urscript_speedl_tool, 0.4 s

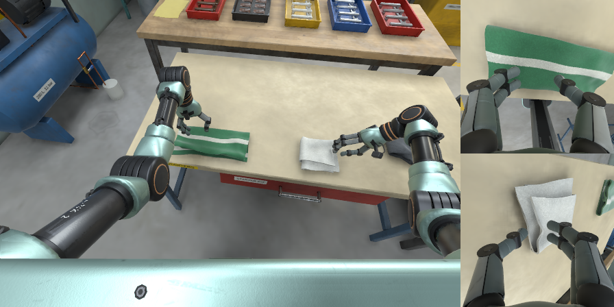R 416 654 418, -55 83 9, -82 -56 15, 30, tips 0 -24 146, 12 23 146, -12 23 146. L -131 631 501, 13 99 -2, 99 -13 0, 54, tips 0 36 145, 12 -35 146, -12 -35 147. Base. Head 0 58. Camera 1509, 0 85 53, 100 0 0

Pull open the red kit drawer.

speedl(in_tool([0.065, 0.056, -0.018, 0.12, -0.32, 0.40]), a=5) # right
rq_move(186) # right
set_thumb([0.000, -0.006, 0.000]) # right
set_index([0.000, 0.005, 0.000]) # right
set_middle([0.000, 0.006, 0.000]) # right
speedl(in_tool([0.000, 0.000, 0.000, 0.00, 0.00, 0.00]), a=5) # left
rq_move(146) # left
set_thumb([0.000, 0.000, 0.000]) # left
set_index([0.000, 0.000, 0.000]) # left
set_middle([0.000, 0.000, 0.000]) # left
set_base([0.000, 0.000, 0.000])
set_head([0.00, 0.00])
